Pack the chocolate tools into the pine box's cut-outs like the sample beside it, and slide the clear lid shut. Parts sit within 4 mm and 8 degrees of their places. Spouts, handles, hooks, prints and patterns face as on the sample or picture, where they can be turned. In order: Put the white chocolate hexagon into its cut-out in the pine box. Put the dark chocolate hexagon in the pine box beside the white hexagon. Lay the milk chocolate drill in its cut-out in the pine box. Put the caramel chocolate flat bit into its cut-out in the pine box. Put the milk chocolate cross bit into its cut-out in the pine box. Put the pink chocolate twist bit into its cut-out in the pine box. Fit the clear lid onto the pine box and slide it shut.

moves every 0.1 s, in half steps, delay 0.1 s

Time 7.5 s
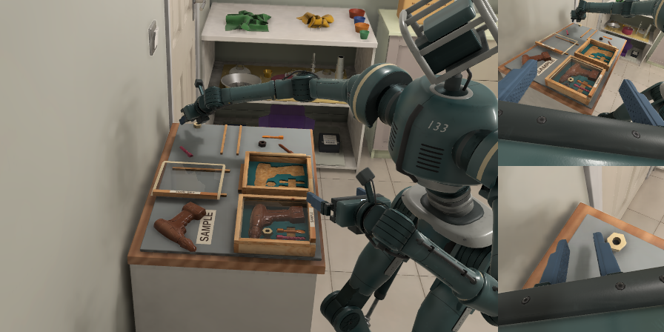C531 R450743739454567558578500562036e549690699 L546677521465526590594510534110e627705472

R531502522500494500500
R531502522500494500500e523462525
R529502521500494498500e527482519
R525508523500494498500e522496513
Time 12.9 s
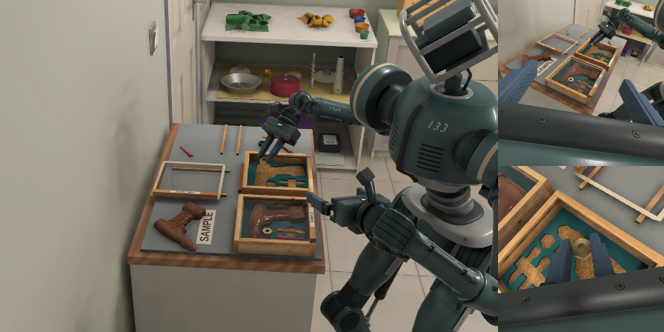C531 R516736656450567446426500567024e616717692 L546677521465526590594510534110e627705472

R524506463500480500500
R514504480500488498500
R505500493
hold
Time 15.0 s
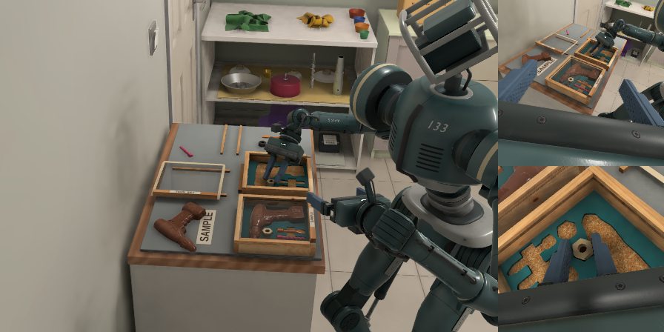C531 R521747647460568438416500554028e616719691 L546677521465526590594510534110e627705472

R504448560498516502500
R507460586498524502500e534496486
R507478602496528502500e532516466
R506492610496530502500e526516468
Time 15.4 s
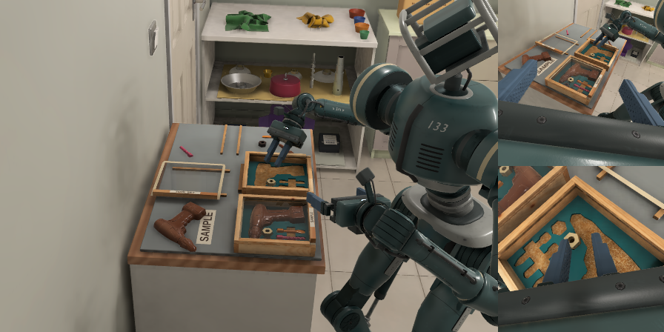C531 R521737659453567442423500563028e621716691 L546677521465526590594510534110e627705472

R506500612497530504500
R506508614499532504500
R506512612499532504500
R506516612498532502500
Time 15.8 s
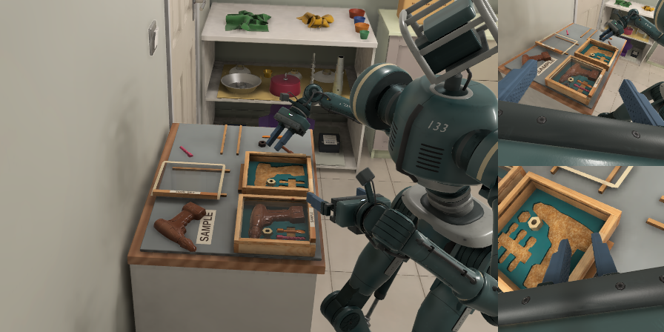C531 R523737682439564453439500579028e626718685 L546677521465526590594510534110e627705472

R506518610498530502500
R505520606499528504500
R506518592499526504500
R505514570500520502500
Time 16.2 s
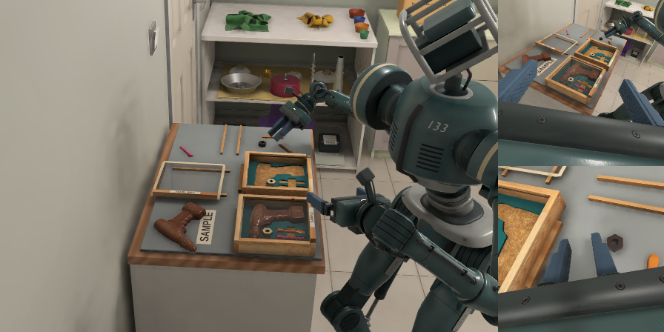C531 R524740706429561466457500590028e626718685 L546677521465526590594510534110e627705472

R502510544500514502500
R501506520
R501502506
hold
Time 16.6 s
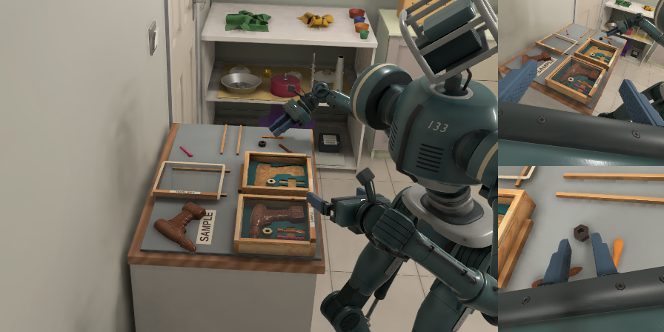C531 R525743716424560474467500594028e626719685 L546677521465526590594510534110e627705472

hold
R489500495500504498508
R477502491500510500500
R464506484500516500500
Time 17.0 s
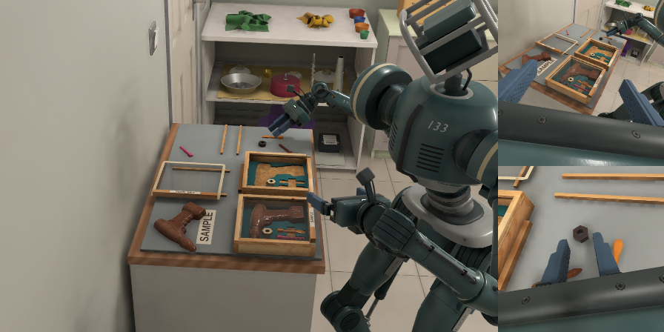C531 R524743716424560475469500595036e625719685 L546677521465526590594510534110e627705472

R457512481500518500500e485520490
R466520486e483520490
R479530493500504500500
R492528499
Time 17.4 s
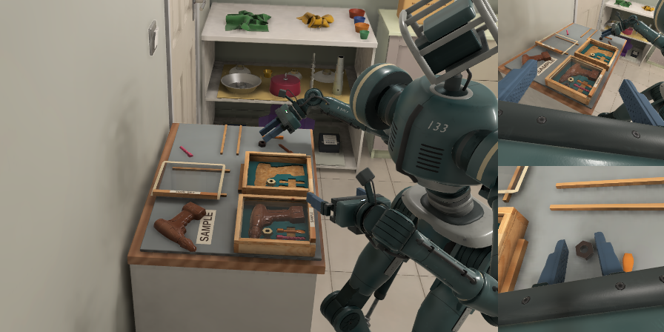C531 R516747713422560483478500598036e622723683 L546677521465526590594510534110e627705472

R496522499
R498512500
hold
hold
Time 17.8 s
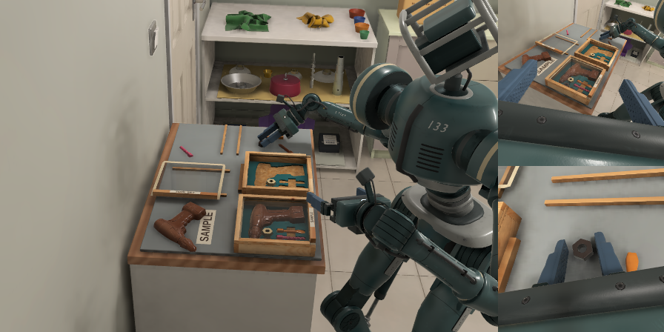C531 R515750713422560483479500598036e621724682 L546677521465526590594510534110e627705472

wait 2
R500500500500500500497
hold
R500500500500500500497
hold
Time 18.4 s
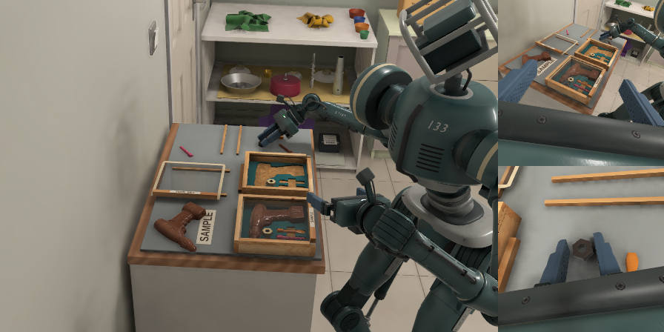C531 R515750713422560483479500598030e621724682 L546677521465526590594510534110e627705472

R500500500500500500497
hold
R500500500500500500497
hold
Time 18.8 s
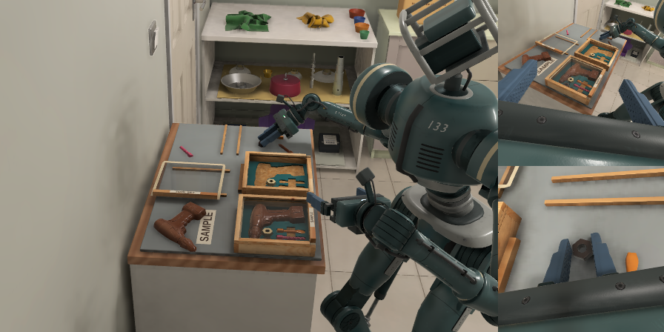C531 R515750713422560483479500598025e621724682 L546677521465526590594510534110e627705472

R500500500500500500497
hold
R502498500
R502486498
R501472496
R504452483500496500500
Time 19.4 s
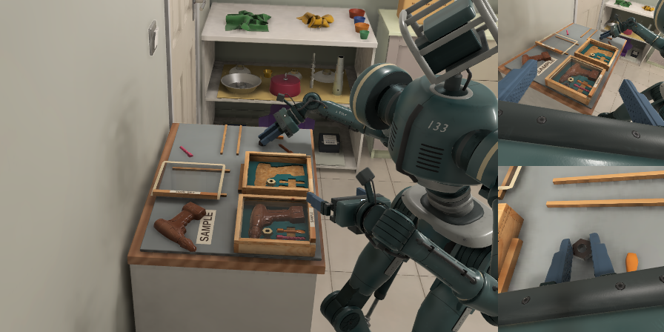C531 R515748712422560483479500598024e622724682 L546677521465526590594510534110e627705472

R508436467500490500500
R508440438500480500500
R507456412500474500500
R507474396500470500500
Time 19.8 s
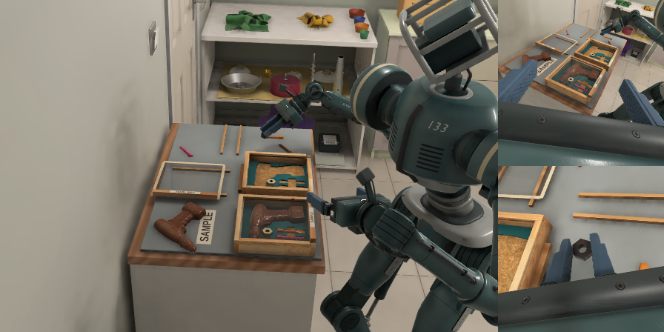C531 R517735700425560474467500594024e625719685 L546677521465526590594510534110e627705472

R506486390500468500500
R506496390500466500500e497508494
R506500390500466500500
R504504391498468500500
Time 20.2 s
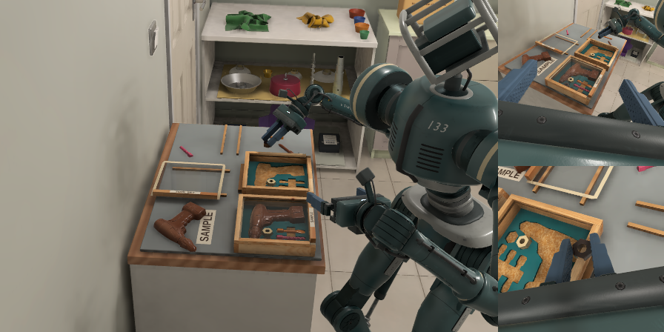C531 R518734677433561457445499584024e625720684 L546677521465526590594510534110e627705472

R504506389498468500500
R506508390500468500500
R507510392500468500500
R505510399500470500500
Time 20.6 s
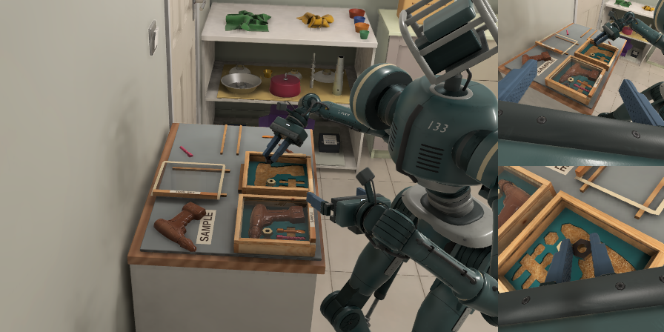C531 R519736653445561442427500569024e622722684 L546677521465526590594510534110e627705472

R504510407500472500500
R503508429500478500500
R502506451498486500500
R503504475500492500500
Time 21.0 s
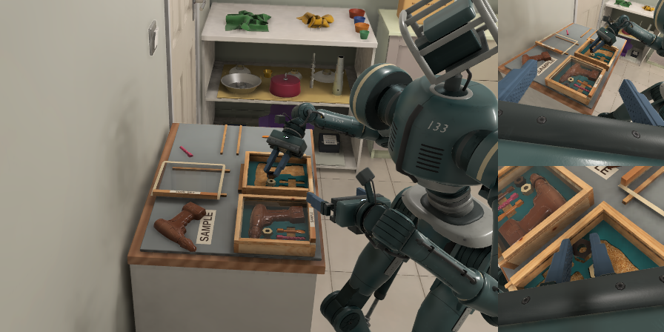C531 R520737638455560434417500556024e616724685 L546677521465526590594510534110e627705472

hold
hold
hold
hold
R498518502498500500500
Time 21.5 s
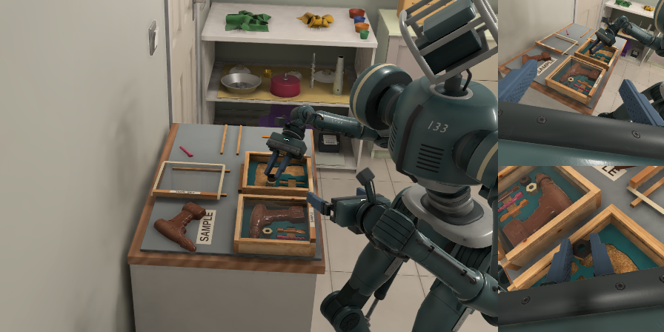C531 R520738637456561434416499555024e616724686 L546677521465526590594510534110e627705472

R498536502
R498544498
R498540496
R500532498
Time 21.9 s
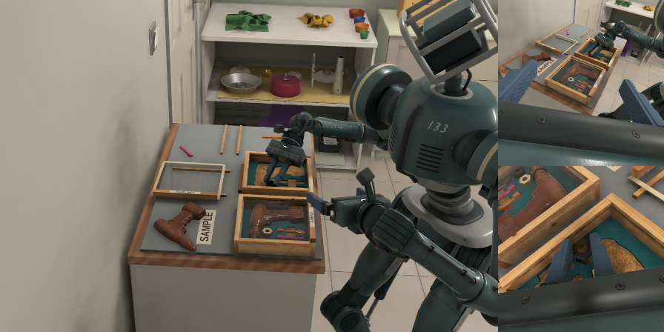C531 R520745636456560433416500555024e617725684 L546677521465526590594510534110e627705472

R500522500
R500512500
hold
R500504502500500498500
hold
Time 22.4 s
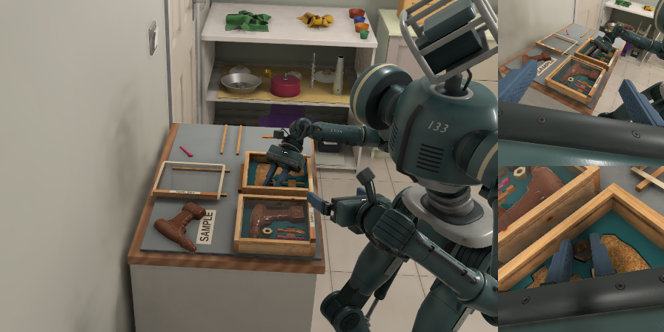C531 R520748636456560433416500555024e618726682 L546677521465526590594510534110e627705472

hold
R500500500500500500500
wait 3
R500500500500500500504
hold
hold
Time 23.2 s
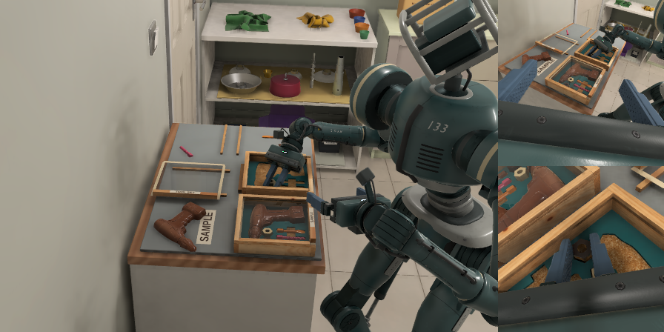C531 R520748636456559433416500554024e618726682 L546677521465526590594510534110e627705472

R500492500
R500480502
R502462504
R504448503
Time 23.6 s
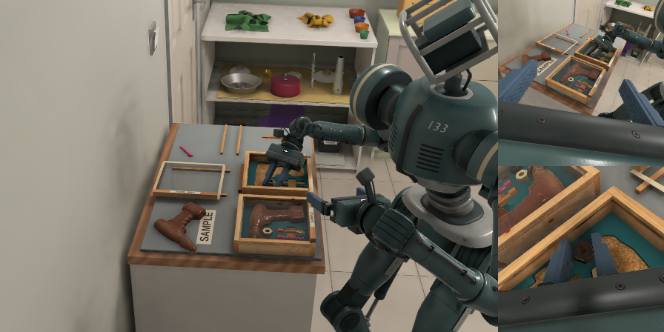C531 R520745637456560433416500555028e617725684 L546677521465526590594510534110e627705472

R510442515
R518444528
R522462531
R520482528
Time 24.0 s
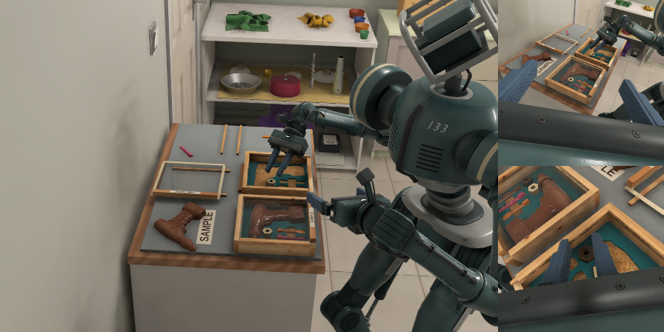C531 R522734641456560433416500555028e619721687 L546677521465526590594510534110e627705472

R510496517
hold
hold
R500500500
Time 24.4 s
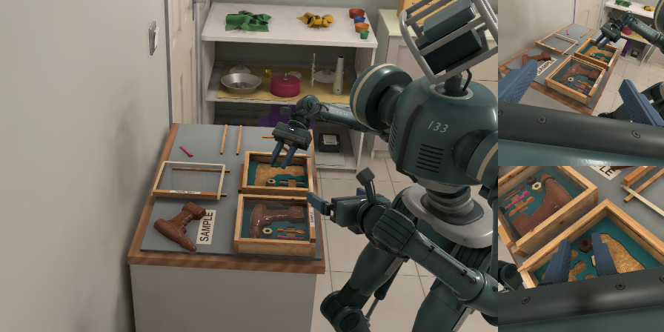C531 R524733644456559433416500555028e621720687 L546677521465526590594510534110e627705472

hold
R500492500e500494498 L500492500e500492500
R500478500e500478498 L500476500e500476500
R500464500e500462500 L500462500e500462500
R502460500e500458500 L500460500e500460500
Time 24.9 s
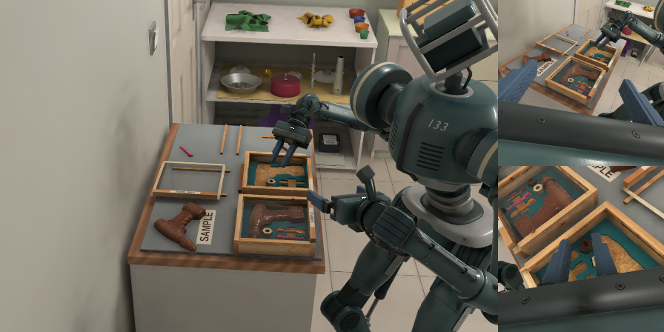C531 R524730644456559433416500555028e621719687 L546675521465526590594510534110e627703472

R502468500e500466500 L500470500e500468500
R500484500e500482500 L500486500e502484500
Re498496500
hold
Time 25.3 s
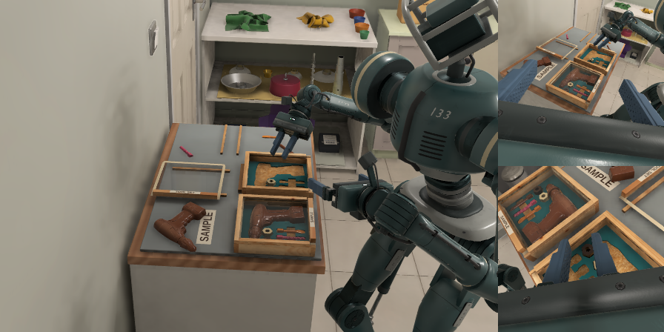C531 R525724644456559433416500555028e621712687 L546669521465526590594510534110e627696472

L500498500
hold
R498500498502500500531
R487504492506500497500
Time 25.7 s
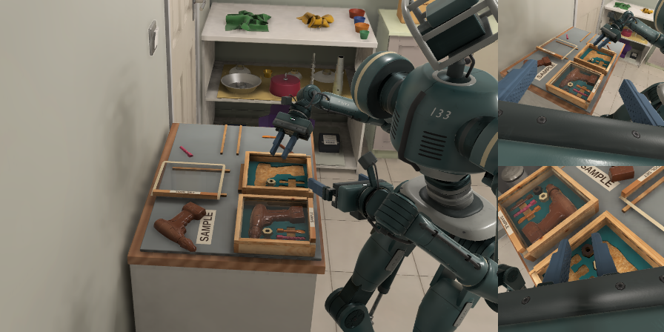C531 R525724644456559433416500555028e621712687 L546669521465526590594510534110e627696472

R471508481509500493500
R449514466515500488500
R432520454520500485500
R421524446526500483500
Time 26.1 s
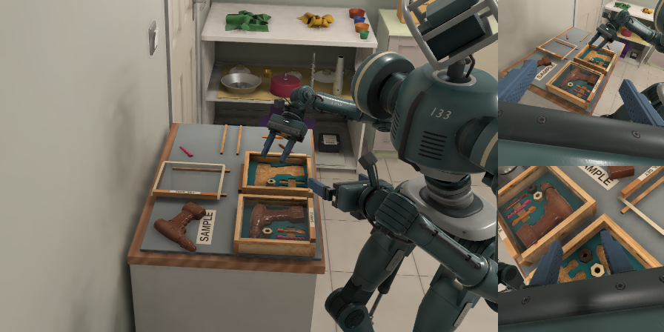C531 R517726638460568438416501554059e603712694 L546669521465526590594510534110e627696472

R416526442528500482500e332478523
R416524444528500482500
R421522446526500483500
R425522451524500485500e360460475
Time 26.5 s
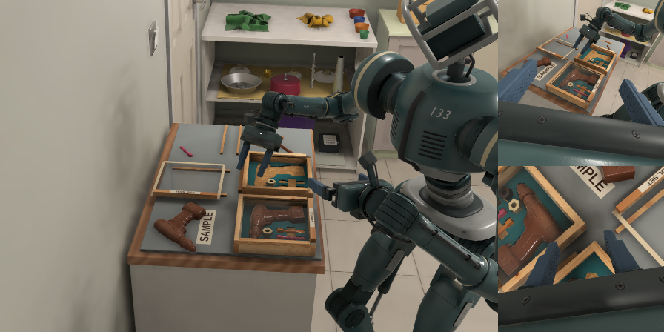C531 R501731628469582451416501554059e576707697 L546669521465526590594510534110e627696472

R432520456523500487500e383478454
R434520458521500487500e402506430
R432520454520500485500e410520409
R427522451522500485500e412516394
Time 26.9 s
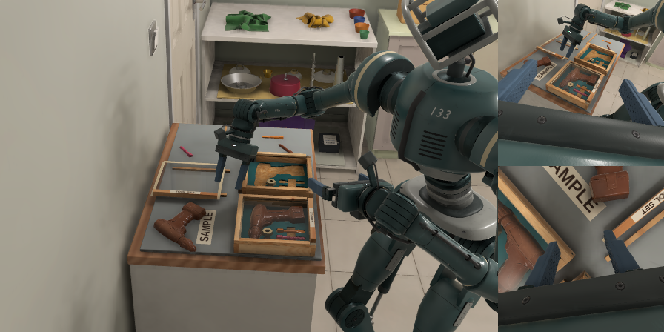C531 R486735619478592466416500555059e550702688 L546669521465526590594510534110e627696472

R423522445524500485500e415504382
R418522442526498485500e417488369
R420520444526498485500e427474368
R427520449523500487500
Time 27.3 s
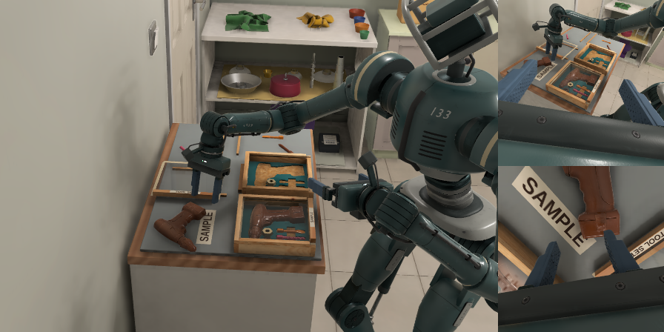C531 R470741608490598483416501555059e532703663 L546669521465526590594510534110e627696472

R440518455519500490500
R453514466515500492500
R469510478509498495500
R487506490504498498500
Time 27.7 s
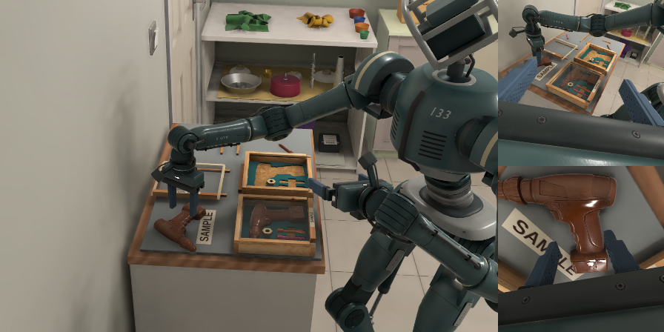C531 R457744599499600498416500555059e521694639 L546669521465526590594510534110e627696472

hold
hold
R500500498
hold
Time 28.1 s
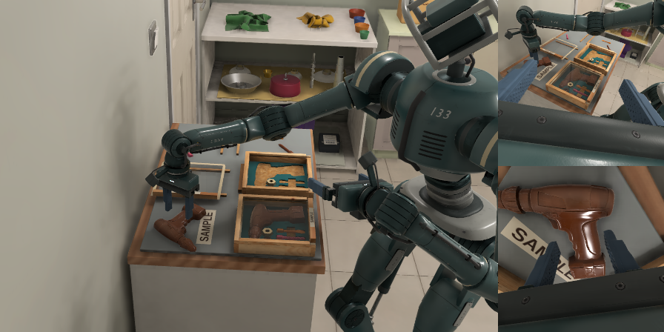C531 R455745598501600500416500554059e520692635 L546669521465526590594510534110e627696472

hold
R500512504500502500497
R501526508
R501536506500502500500
R500538502
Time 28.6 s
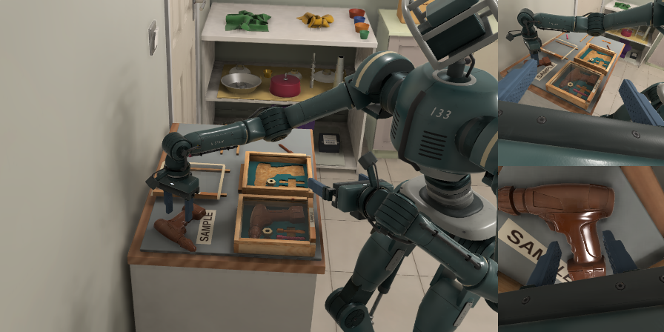C531 R455748599501600500416500555056e520693635 L546669521465526590594510534110e627696472

R500534498
R500524498
R500512500
hold
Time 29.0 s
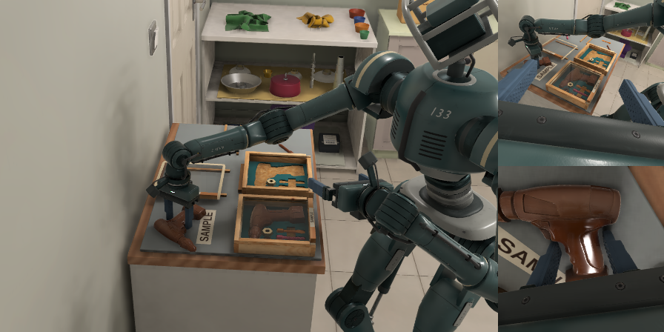C531 R455754598500600500417500555056e521694634 L547668521465526590594510534110e627696472

R500506502500500500500
hold
hold
R500506500500500500494
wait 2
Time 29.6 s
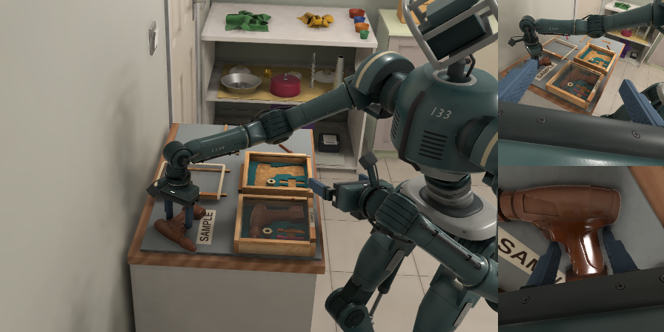C531 R455754598500600500417500555055e521694634 L547669521465526590594510534110e627696472

R500506502500500500494
hold
R500506502500500500494
hold
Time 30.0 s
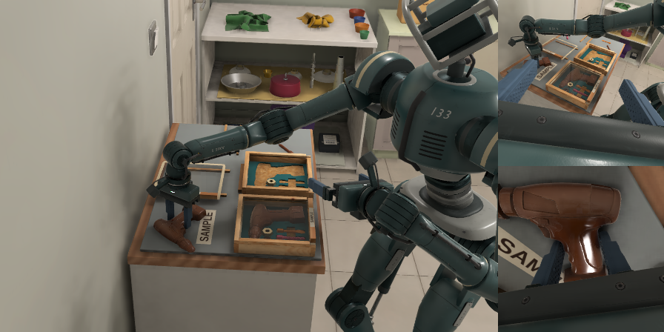C531 R455754598500600500416500555047e521694634 L547669521465526590594510534110e627696472

hold
R500504502
R500490500
R500476500
R500462500
R500460500
R500472500
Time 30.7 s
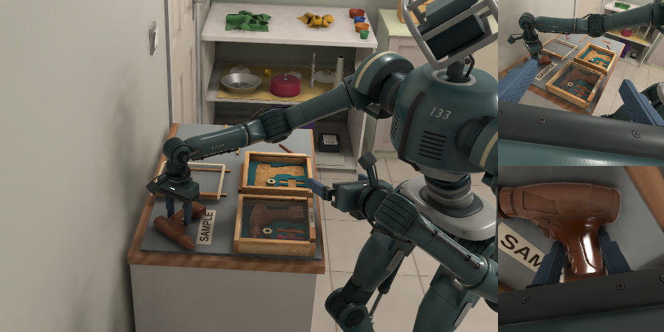C531 R455749599500600500416500555047e520693636 L546669521465526590594510534110e627696472

hold
hold
hold
R500482502500502500500
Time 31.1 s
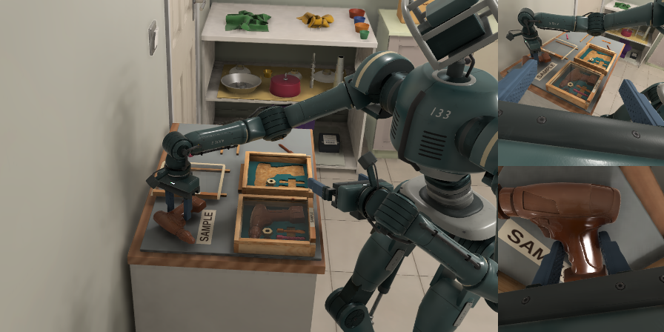C531 R455747598500600500417500555047e520693636 L546669521465526590594510534110e627696472

R505464509500504500500
R516448530500512500500e505508540
R527446555500522500500
R536456576500530500500e517512589
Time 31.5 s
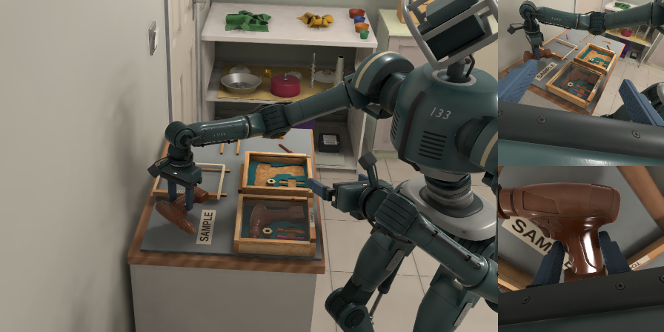C531 R457739603500600500420499560047e520693640 L546669521465526590594510534110e627696472

R545472587500534498500e523506604
R557486588500534498500e532502611
R567492584500532498500e541496614
R574498579500530498500e550492609
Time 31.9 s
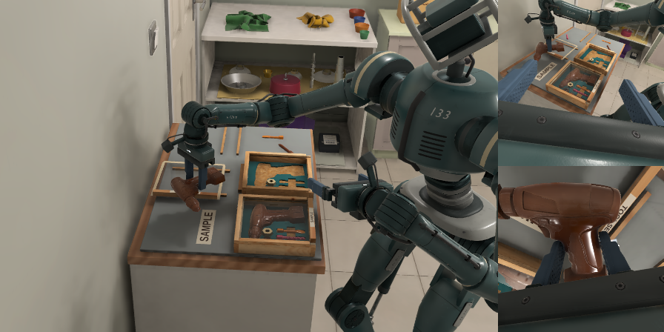C531 R469733622499600501439499579047e528695667 L546669521465526590594510534110e627696472

R578502577500528498500
R582504574500526498500
R581506570500524498500
R577506565500522498500
